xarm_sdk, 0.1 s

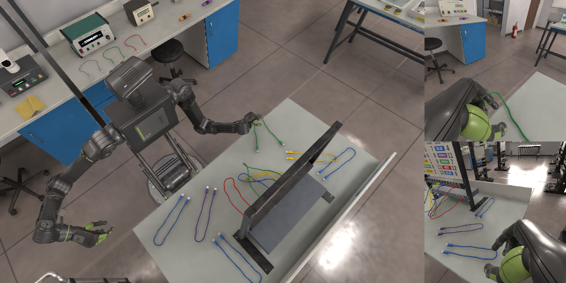R 329 -425 287, -12 63 -77, 98 18 -1, 14, tips 15 26 124, 15 67 125, 6 44 74, -10 40 66, -22 39 60. L 329 540 101, 31 57 -76, 88 -48 0, 14, tips 15 -26 125, 15 -67 126, 6 -43 74, -10 -40 66, -22 -39 59. Base. Camera 808 -168 1322, -40 29 -87, 66 75 -6
right.set_servo_cartesian([329.3, -424.9, 286.6, -179.2, -39.8, 99.9])
right.set_gripper_position(124)
right.move_thumb(14.8, 26.4, 124.0)
right.move_index(15.3, 67.1, 124.9)
right.move_middle(6.2, 43.9, 74.1)
right.move_ring(-10.0, 40.2, 65.9)
right.move_little(-21.5, 38.8, 59.9)
left.set_servo_cartesian([328.7, 540.5, 101.2, 179.8, -40.5, 61.3])
left.set_gripper_position(127)
left.move_thumb(15.1, -26.0, 124.6)
left.move_index(14.9, -67.3, 125.5)
left.move_middle(6.5, -43.2, 74.1)
left.move_ring(-9.6, -40.4, 65.7)
left.move_little(-21.6, -39.2, 59.2)
base.move(0.0, 0.0, 0.0)

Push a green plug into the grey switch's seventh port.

right.set_servo_cartesian([329.2, -424.5, 286.8, -179.3, -39.8, 99.9])
right.set_gripper_position(127)
right.move_thumb(14.9, 26.8, 124.0)
right.move_index(14.7, 67.2, 124.8)
right.move_middle(6.2, 43.7, 73.5)
right.move_ring(-10.1, 40.2, 65.7)
right.move_little(-21.3, 38.8, 60.0)
left.set_servo_cartesian([329.3, 539.2, 101.4, 179.9, -40.6, 59.3])
left.set_gripper_position(123)
left.move_thumb(15.3, -26.0, 124.6)
left.move_index(14.7, -66.9, 125.4)
left.move_middle(6.4, -43.4, 74.3)
left.move_ring(-9.6, -40.4, 65.2)
left.move_little(-21.1, -39.3, 58.4)
